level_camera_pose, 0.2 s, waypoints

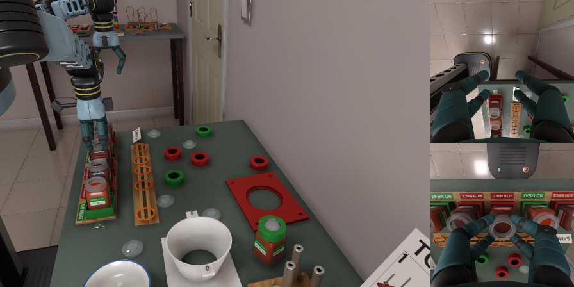R -309 434 737, 0 100 0, -25 0 97, 23, tips 19 -19 130, 19 20 130, -19 20 130, -19 -20 130. L -366 348 1100, 0 100 0, 97 0 23, 42, tips 19 29 131, 19 -30 131, -19 -29 131, -19 29 131. Base. Camera 538, 1 51 86, 100 -2 0
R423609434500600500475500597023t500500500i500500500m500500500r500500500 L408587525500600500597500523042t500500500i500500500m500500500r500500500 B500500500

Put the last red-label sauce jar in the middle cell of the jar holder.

R423610434500600500475500597008t499512496i500478491m500478491r500523491 Lm500499500
